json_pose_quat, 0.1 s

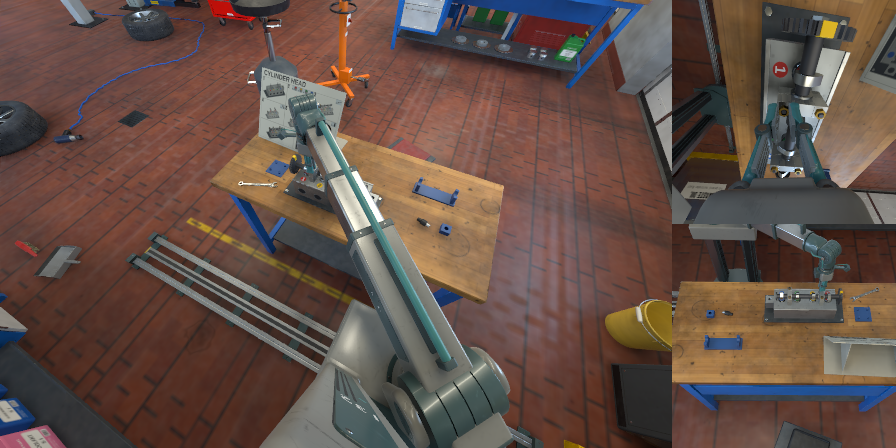R 506 556 163, 0 0 -100, 98 19 0, 12. Base. Head 27 60. Camera 14 200 777, 45 23 -87, 46 -89 0
{"arm": {"position": [0.506, 0.556, 0.163], "rotation": [0.002, -0.636, -0.771, 0.002], "gripper": 0.012}, "base": [0.000, 0.000, 0.000], "head": [0.474, 1.046]}

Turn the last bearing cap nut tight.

{"arm": {"rotation": [-0.002, -0.777, -0.629, 0.003], "gripper": 0.006}, "head": [0.473, 1.046]}
